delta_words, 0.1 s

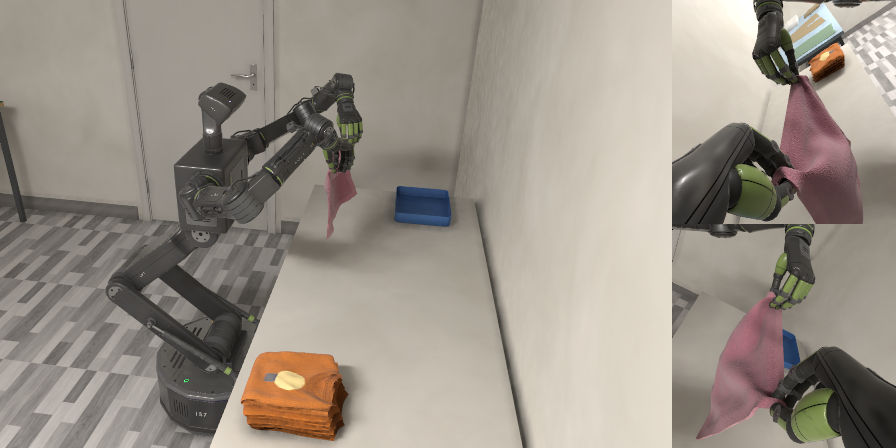R 25 681 1634, 9 98 15, 46 -18 87, 0, tips 18 43 123, 22 58 126, 5 56 124, -12 52 122, -28 54 109. L 57 683 1871, 4 98 -18, -21 18 96, 0, tips 15 -43 122, 22 -58 125, 4 -58 126, -12 -53 122, -27 -54 109. Base. Camera 1827, 2 47 88, 100 -4 0

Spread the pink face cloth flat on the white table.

R left 1 near 3 tipaway 0t499513495i499488496m499497499r500501500l500500500 L up 1 near 2 tipaway 0 close 1t502487495i498510497m500506497r500500500l500500500 B500500500
